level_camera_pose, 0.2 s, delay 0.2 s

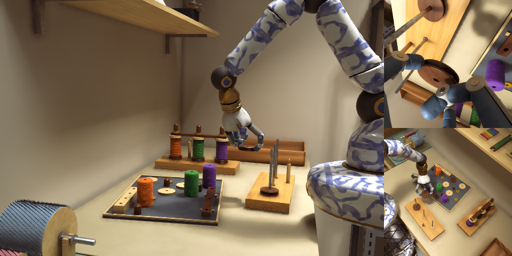R 169 239 1206, 31 89 35, -90 15 42, 48, tips 0 -41 140, -18 -10 99, -28 20 147. Base. Camera 1189, 0 14 99, 100 -2 0
R542560551531589535410515542048t500500500i500500500m500500500 B500500500

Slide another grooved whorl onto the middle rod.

R561553563541586528424516562034t500503499m504494499
